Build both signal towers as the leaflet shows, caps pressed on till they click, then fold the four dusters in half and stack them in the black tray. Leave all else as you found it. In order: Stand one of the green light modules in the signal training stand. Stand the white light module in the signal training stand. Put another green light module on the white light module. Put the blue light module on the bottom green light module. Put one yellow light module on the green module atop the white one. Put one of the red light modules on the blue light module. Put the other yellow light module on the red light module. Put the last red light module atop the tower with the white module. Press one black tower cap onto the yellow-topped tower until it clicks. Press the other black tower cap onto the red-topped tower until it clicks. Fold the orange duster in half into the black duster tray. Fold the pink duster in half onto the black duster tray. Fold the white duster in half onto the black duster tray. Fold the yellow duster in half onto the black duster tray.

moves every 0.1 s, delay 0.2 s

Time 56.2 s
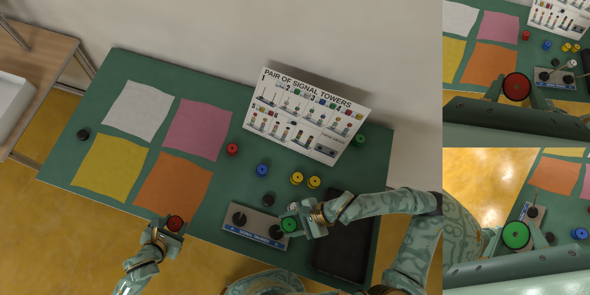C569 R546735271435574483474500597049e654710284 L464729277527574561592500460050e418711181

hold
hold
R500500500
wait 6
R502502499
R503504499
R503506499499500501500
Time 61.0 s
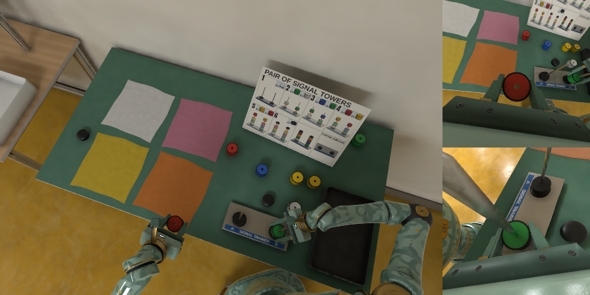C569 R547779270435574482474501596049e655735280 L464729277527574561592499460050e418711181

R501503500500500500527
R501502500
hold
hold
hold
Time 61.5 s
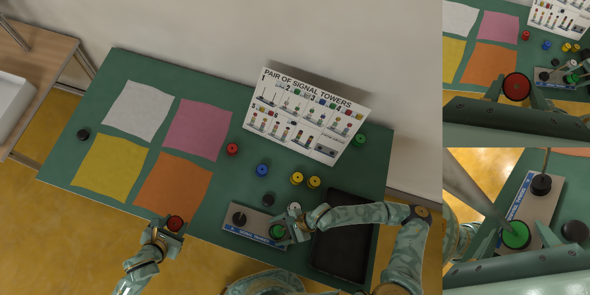C569 R547780270435574482474501596076e656736279 L464729277527574561592499460050e418711181

hold
R505494500
R511487502
R517481504
R520478505
R521480508
R521486513500502500500
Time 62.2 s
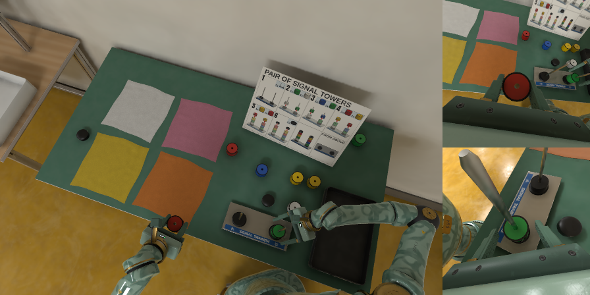C569 R551775271435574482474500596076e660732277 L464729277527574561592499460050e418711181

R520494519500504500500
R519501523500506500500
R519504525500507499500
R519507526500507499500
R517510525500506500500
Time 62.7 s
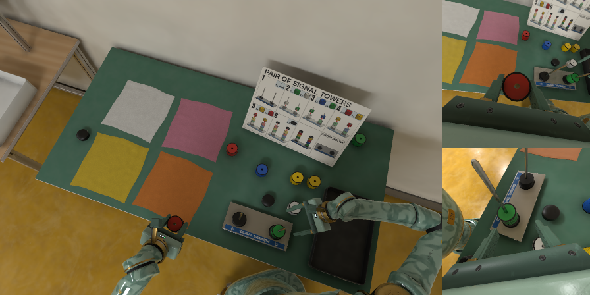C569 R563770280434574486479500598076e670726270 L464729277527574561592499460050e418711181

R513512521500506500500
R505518514e499500501
R498523507501501499497e495505505
R494525503501501500497
R493524500500501500500
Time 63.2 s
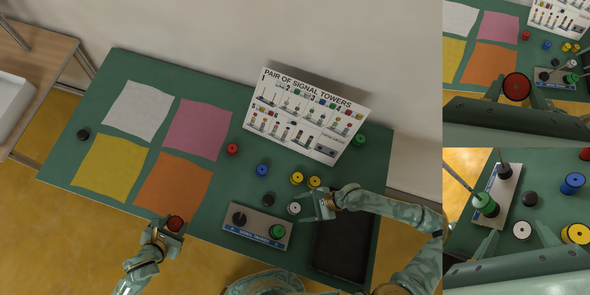C569 R570777292433574493490501599076e672726267 L464729277527574561592500460050e418711181

R494519499
R495513499
R497506499
hold
hold
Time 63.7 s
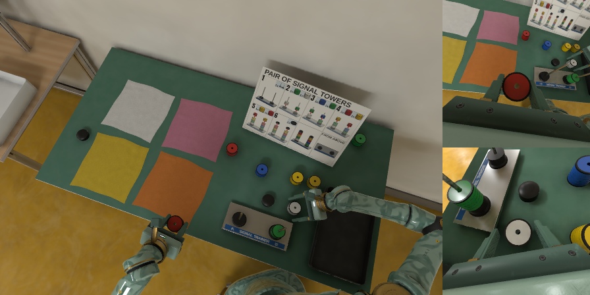C569 R566788293433574493491500600073e669731269 L464729277527574561592499460050e418711181

R500500500500500500497
R499500501500500500495
R498500502
R499500502
R500500501
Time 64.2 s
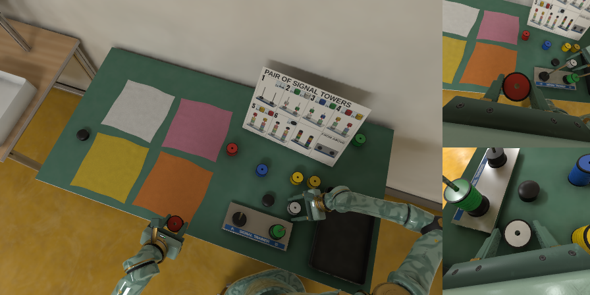C569 R566789293434574494491500600068e668732270 L464729277527574561592499460050e418711181

R500500500
hold
R500500500500500500494
hold
R500499499500500500494
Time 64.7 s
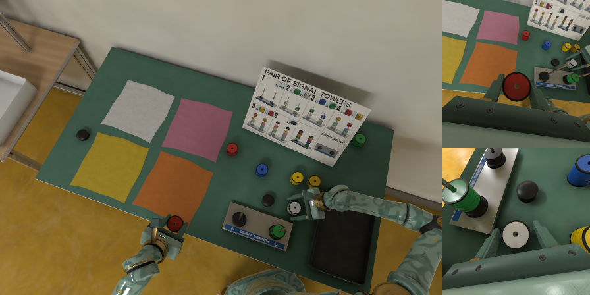C569 R566789294434574494491500600066e668732270 L464729277527574561592499460050e418711181

hold
R500499500500500500494
hold
R500500500500500500494
hold
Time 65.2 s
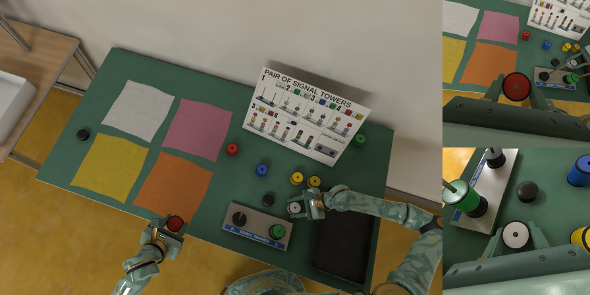C569 R566789294434574493491500600050e668732270 L464729277527574561592499460050e418711181

hold
hold
R500500499501500500494
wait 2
R500491500
R499480500
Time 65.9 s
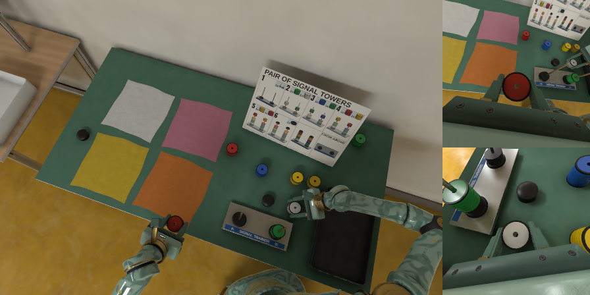C569 R566789294434575494491500600049e668732270 L464729277527574561592499460050e418711181

R497470501
R496465501
R493463501500499500500
R489463501500497500500
R484465501500495501500
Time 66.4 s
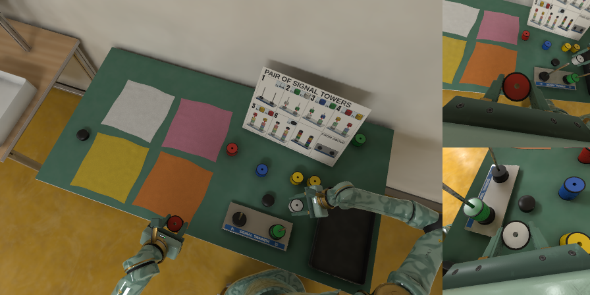C569 R564775295434575494491500600049e668728271 L464729277527574561592499460050e418711181

R481467501499493501500
R479467500499492500500
R478468500500492500500e477486520
R477468500501492500500
R477468500500493500500
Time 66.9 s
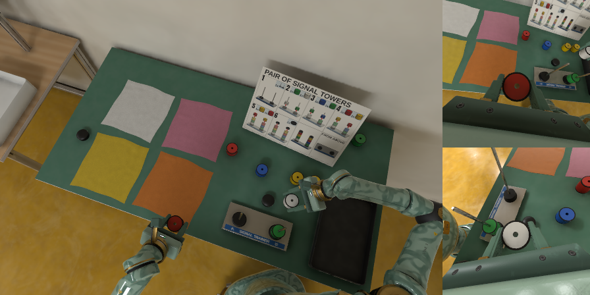C569 R555756295435574486479501598049e661723279 L464729277527574561592500460050e418711181

R477469499500493501500
R476471498500493501500
R475475496500493500500
R473481493500493500500
R470487490500494500500
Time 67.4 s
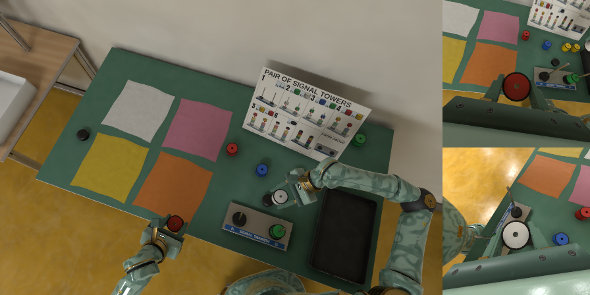C569 R541740294437574476465501594049e646715288 L464729277527574561592500460050e418711181

R469492487500495500500
R467497484500495500500
R467500483500496500500
R469500484501496500500
R473500485501496500500e473495503
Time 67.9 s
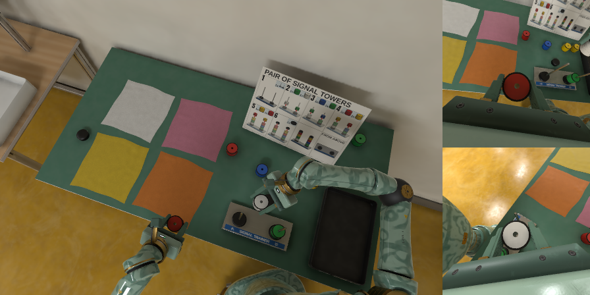C569 R524735287441575469454501589049e628711295 L464729277527574561592500460050e418711181

R479500489500497500500
R485500492
R493500496500499501500
hold
R501499499500500500500
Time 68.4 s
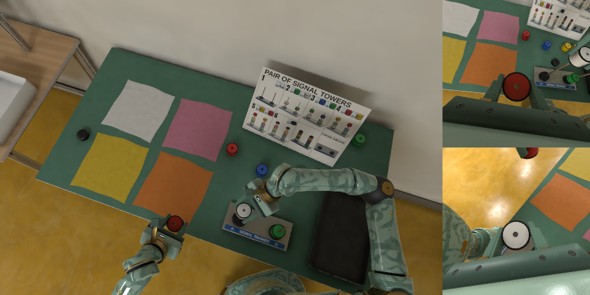C569 R512736281443575466450501586049e614710296 L464729277527574561592499460050e418711181

hold
hold
hold
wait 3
R500503500
R500507500
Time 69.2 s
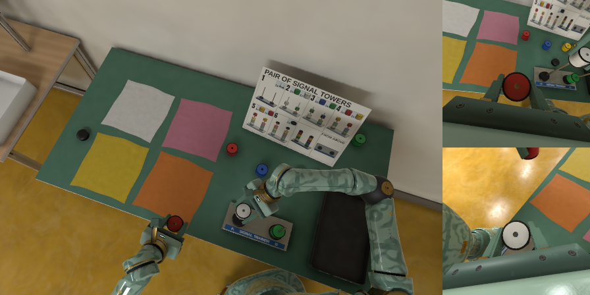C569 R512735281443575466449501586049e614710296 L464729277527574561592499460050e418711181

R500509499
R500509499
R500508500
R501508500
R501508500
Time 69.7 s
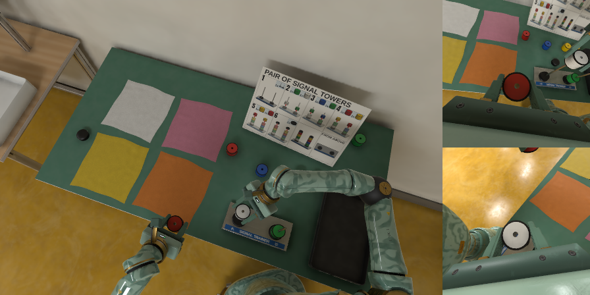C569 R511740281443575466449501586049e614712296 L464729277527574561592499460050e418711181

R500508500
R500511500
R500514499
R501517499
R501519500
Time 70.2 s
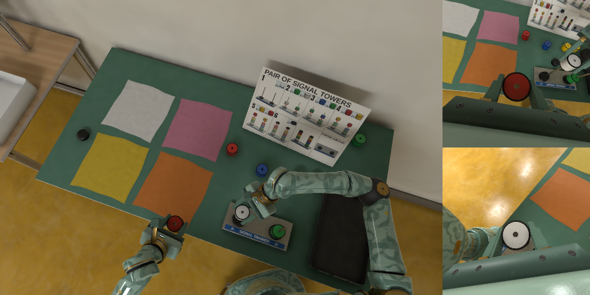C569 R511745281443575466449501586049e615716296 L464729277527574561592499460050e418711181

R501521500
R500521500
R500521499
R501521499
R501520500
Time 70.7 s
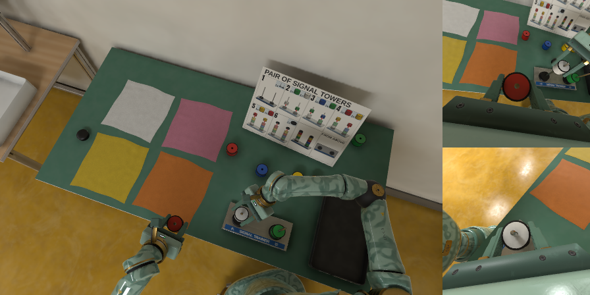C569 R511757281443575466449501586049e615723296 L464729277527574561592499460050e418711181

R501521500
R500521500e500509499
R500521500
R501520500
R501520500
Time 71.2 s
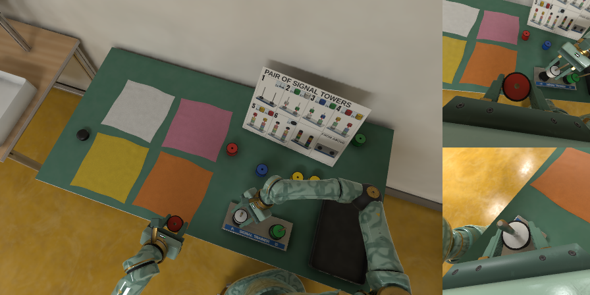C569 R511769281443575466449501586049e616730295 L464729277527574561592499460050e418711181

R501518500
R501515500
R500510500
R500506500
R501503500
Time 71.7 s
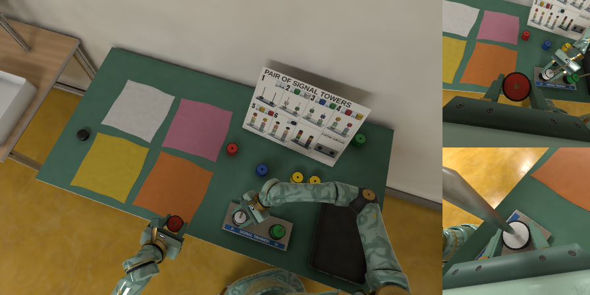C569 R512779281443575466450501586049e616736293 L464729277527574561592499460050e418711181

hold
hold
R501501500500499499527
hold
hold
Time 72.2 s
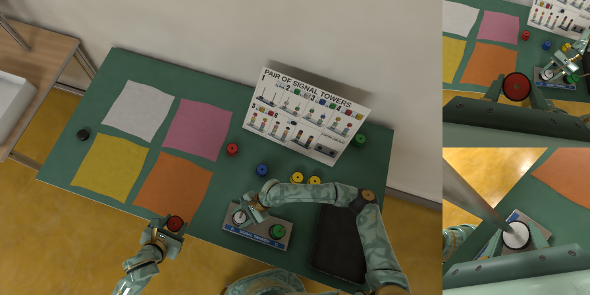C569 R511780281443574466450501586052e616737293 L464729277527574561592499460050e418711181

hold
hold
R500499499
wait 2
R506491503
R514482507500501501500
R521476513500502501500
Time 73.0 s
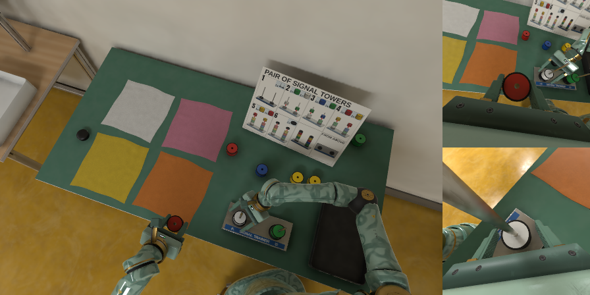C569 R512780281444575465449501586076e615737293 L464729277527574561592499460050e418711181

R526473518500503500500
R528477525500506500500
R531483529500508500500
R532486531500509501500
R532487532501510500500
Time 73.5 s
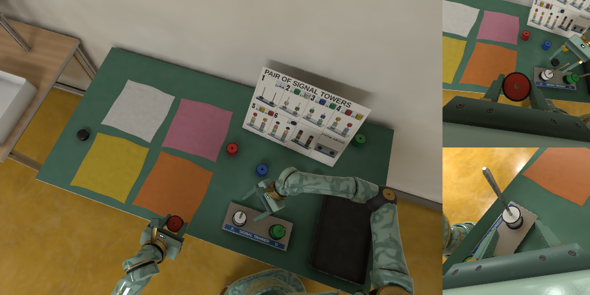C569 R525768292440574470456501590076e628730293 L464729277527574561592499460050e418711181

R532489530501510500500
R534490529500510500500
R538493523500511500500e531491487
R541495516500511500500
R544497511500511500500
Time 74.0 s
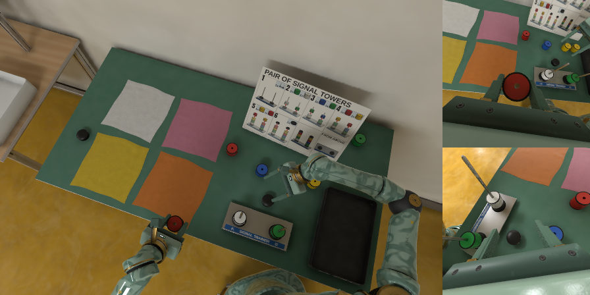C569 R543761309435574483474500597076e644726289 L464729277527574561592499460050e418711181

R545499509500511500500
R546500508500511500500
R546500508500511500500
R546500508500511500500
R545500508500511500500
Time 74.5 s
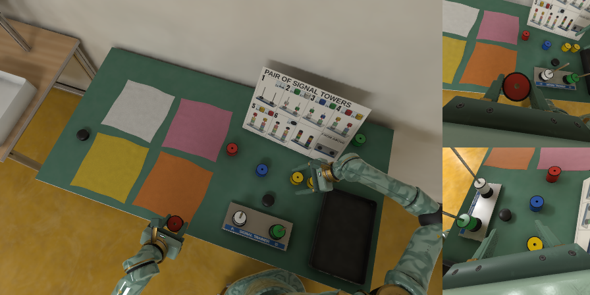C569 R568761315433574498496500600076e663723277 L464729277527574561592499460050e418711181

R545500508499511500500
R546500508499511500500
R546499509500511500500
R546500508500511500500
R547500508500511500500
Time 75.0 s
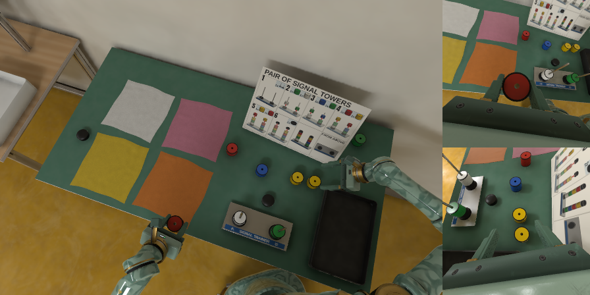C569 R594761321434574512518500598076e678719261 L464729277527574561592499460050e418711181

R546499509500511500500
R545500511500511499500
R544502513500511499500
R539505520500512500500
R534507528500513500500
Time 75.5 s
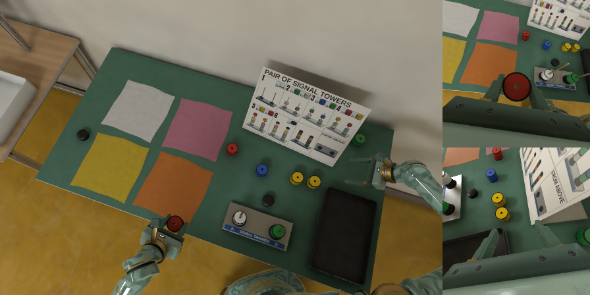C569 R620761327438574526538500592076e685715248 L464729277527574561592499460050e418711181

R531509533500513500500
R530510535500512500500
R530511536500512499500
R530511536501513499500
R527510533501512500500e490506519
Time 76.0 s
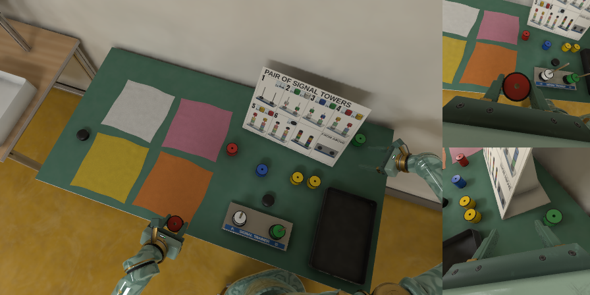C569 R638766344445574539559501581076e684716250 L464729277527574561592500460050e418711181

R523509529500510500500e489504518
R518506524500509499500
R513505517501506499500
R506502509501503500500
hold
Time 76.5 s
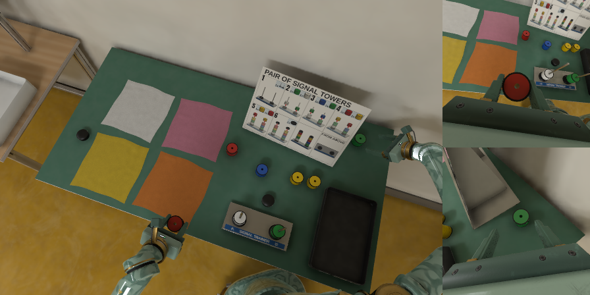C569 R651771360454575548573500569076e678720260 L464729277527574561592499460050e418710181

R500499500
hold
hold
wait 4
R497504503
R493509507
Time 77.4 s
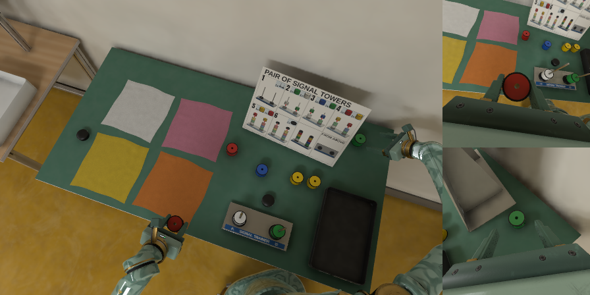C569 R652771361455574550574500567076e677721261 L464729277527574561592499460050e418710181

R489514511
R488517514500501499497
R488519514
R489520512
R491520510
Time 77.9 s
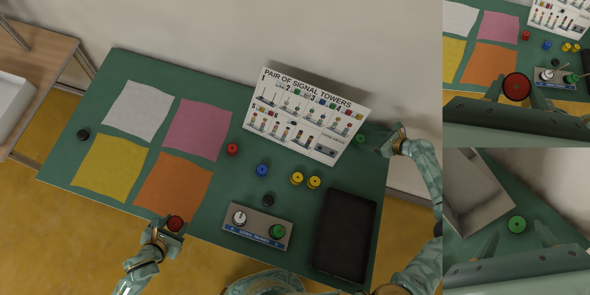C569 R647778366455575549574500567073e673724267 L464729277527574561592500460050e418710181

R493519508
R495515506
R496510504
R498505501
hold
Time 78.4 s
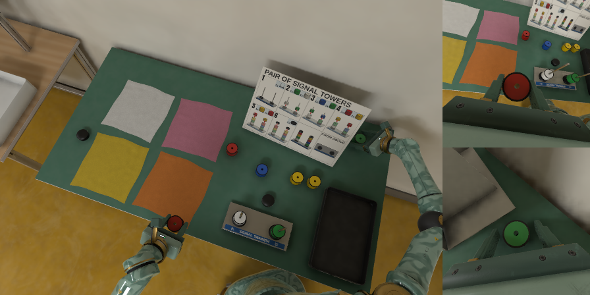C569 R643789371456575550574500567073e666730273 L464729277527574561592499460050e418710181

hold
R500499500500500500494
hold
R500499500500499500494
hold
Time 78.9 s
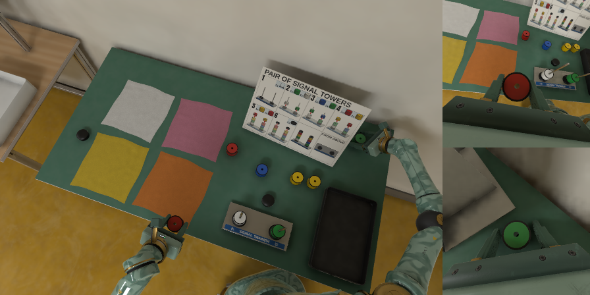C569 R643789371456575550574500567067e665730273 L464729277527574561592499460050e418710181

R500500499500500500494
hold
R500499500500500500494
R500499500
R500499500500500500494
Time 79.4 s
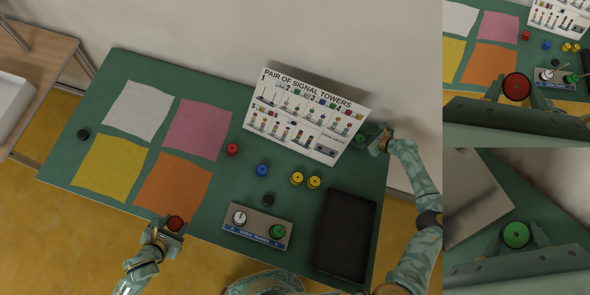C569 R643790371456575549574500567050e665730274 L464729277527574561592499460050e418710181

hold
hold
hold
R503489495
R506478491
R509468486
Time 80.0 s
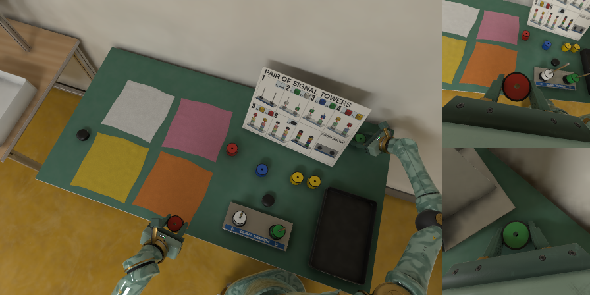C569 R643789371455575549574500567049e665730274 L464729277527574561592499460050e418710181

R508463482
R501465478500496501500
R490468475500492501500
R480472471500489501500
R473476468500487500500
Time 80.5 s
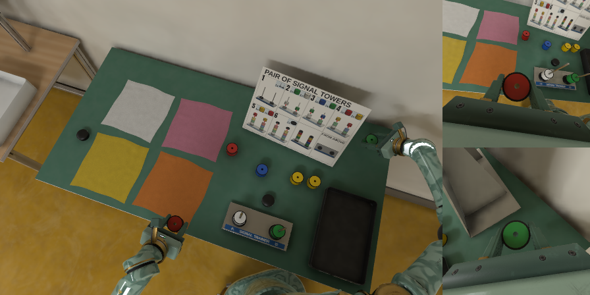C569 R645771362454574548572499570049e675722264 L464729277527574561592499460050e418710181

R470477467500486500500
R470477467499486501500
R470478468499486501500
R468478468500486501500
R466481471500487501500
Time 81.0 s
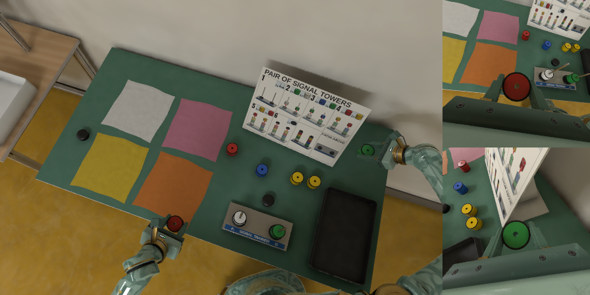C569 R630758345444574536553499585049e681717255 L464729277527574561592499460050e418710181

R462484474499487501500
R459487479499487500500
R457489481500488500500e493499514
R455489482500488500500e492498515
R456489482500488500500
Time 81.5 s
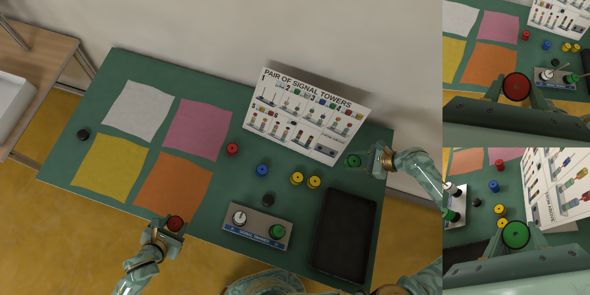C569 R610749331436574521532500595049e681716255 L464729277527574561592500460050e418710181

R457490482500488500500
R456490482500488501500
R457490482500488501500
R458489482500488500500
R457489482500488500500
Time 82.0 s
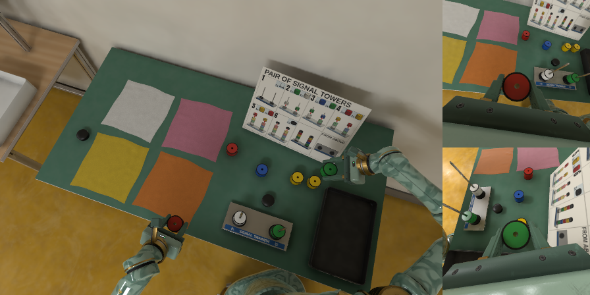C569 R586744321433574507509500600049e675716265 L464729277527574561592500460050e418711181

R457490482500489500500
R458490482500489500500e475495523
R458490482500488500500e472494523
R458489482500488501500e468495523
R458490482500489501500e467495521
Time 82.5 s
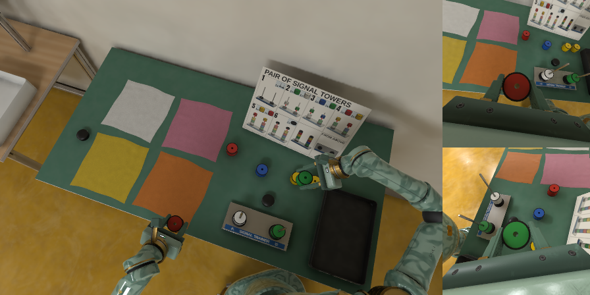C569 R562738310434574491487500599049e662715279 L464729277527574561592500460050e418711181

R458492480500489500500
R459493479500490500500
R460496477500491500500
R460499475500492500500
R461500473500493501500
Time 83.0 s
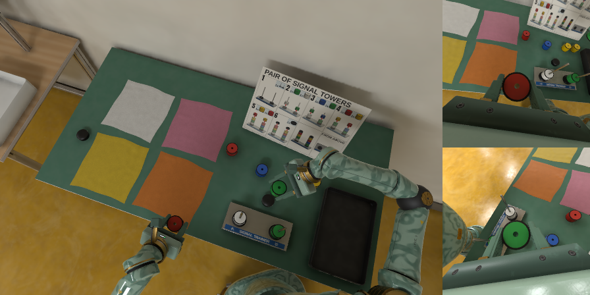C569 R539734299437574477466500594049e642712290 L464729277527574561592500460050e418711181

R462500474501493501500
R466501476501493500500
R469501478500494500500
R476500484500496500500
R484499488500497500500
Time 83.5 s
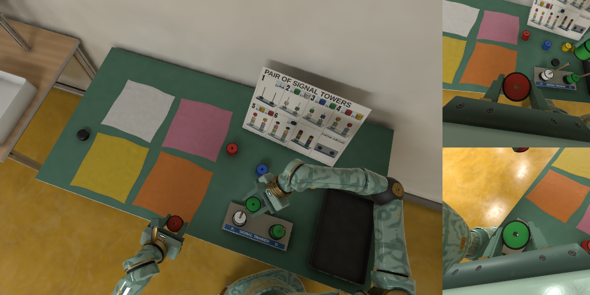C569 R518735285441575469453500588049e622712296 L464729277527574561592500460050e418711181

R492499494
hold
hold
hold
hold
hold
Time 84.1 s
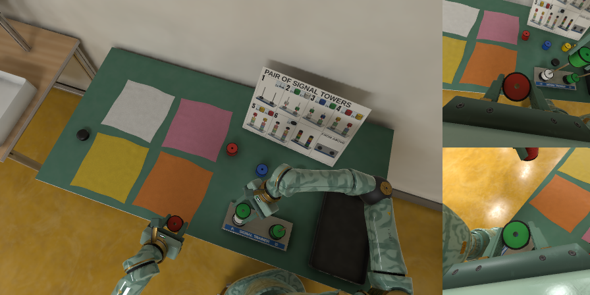C569 R512735281443575466450500586049e614711296 L464729277527574561592499460050e418711181

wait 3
R501503499
R501507499
R501509499
R500509500e502503500
R500509500
R501508500
R501508499
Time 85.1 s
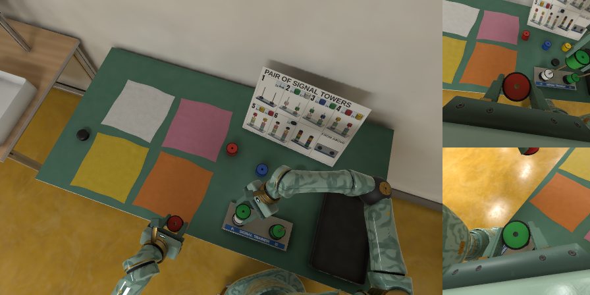C569 R512739281443575466450500586049e615713296 L464729277527574561592499460050e418711181

R500509499
R501512500
R501514500
R501517499
R501520499
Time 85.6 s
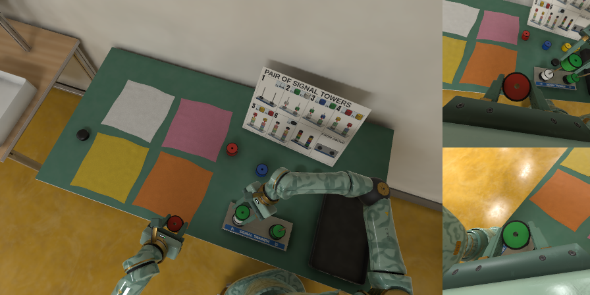C569 R512744281442575466450500586049e615717296 L464729277527574561592499460050e418711181

R501521500
R501521500
R501521500
R501521499
R501521499
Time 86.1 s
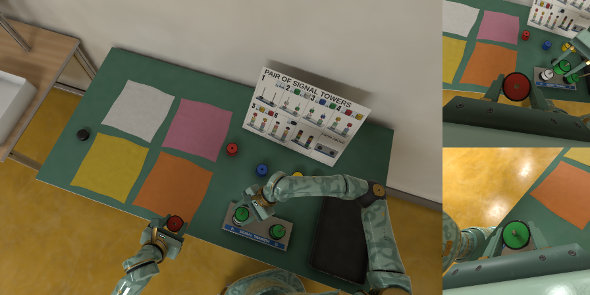C569 R512755281442574466450500586049e616724296 L464729277527574561592499460050e418711181

R501521500
R501519500
R501515499
R501510499
R501507500
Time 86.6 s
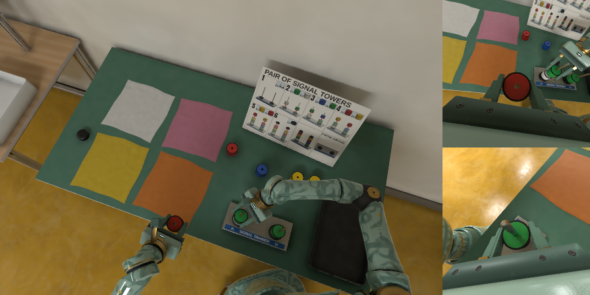C569 R512767281442574466450500587049e616731294 L464729277527574561592499460050e418711181

R501503500
hold
hold
R501501499500499500527
hold
hold
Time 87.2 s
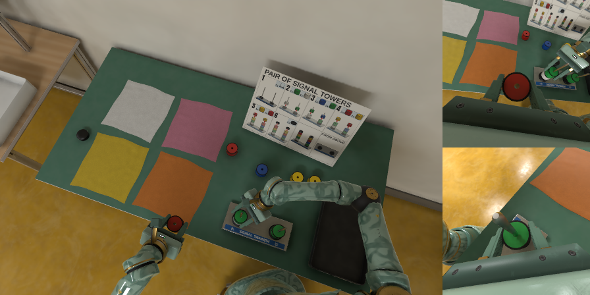C569 R512770281442574466450500587049e616733294 L464729277527574561592499460050e418711181

R500499500
hold
hold
R505493502
R510486505500501500500
R515480509
